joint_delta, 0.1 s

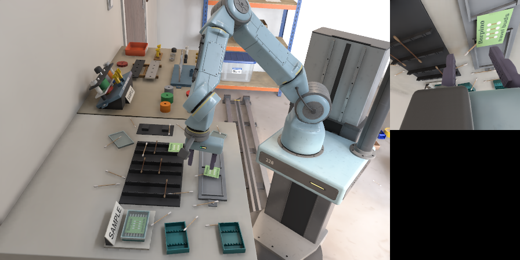R joints -118 -46 -115 115 -75 62 164, 502 -144 57, 7 -4 -100, -55 83 -7, 52. Torso joints 535. Camera 1060 328 639, -64 -54 -54, -67 74 5

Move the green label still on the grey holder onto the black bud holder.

R527526516568495463562500
